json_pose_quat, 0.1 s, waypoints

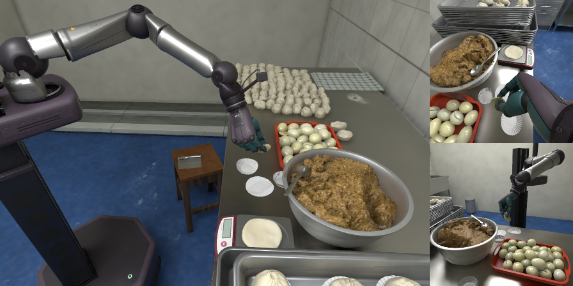R 514 -510 950, 53 -27 -80, -73 -62 -28, 0, tips 13 34 125, 16 56 126, 6 44 67, -10 41 59, -22 41 54. Camera 12 -913 1424, 50 64 -59, 77 -63 -3
{"arm": {"position": [0.514, -0.510, 0.950], "rotation": [0.003, -0.843, 0.436, -0.315], "gripper": 0.000, "thumb": [0.013, 0.034, 0.125], "index": [0.016, 0.056, 0.126], "middle": [0.006, 0.044, 0.067], "ring": [-0.010, 0.041, 0.059], "little": [-0.022, 0.041, 0.054]}}

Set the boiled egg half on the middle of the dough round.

{"arm": {"position": [0.455, -0.529, 0.956], "rotation": [-0.001, -0.844, 0.433, -0.317], "thumb": [0.015, 0.042, 0.123], "index": [0.017, 0.047, 0.123], "ring": [-0.010, 0.042, 0.060], "little": [-0.021, 0.041, 0.053]}}
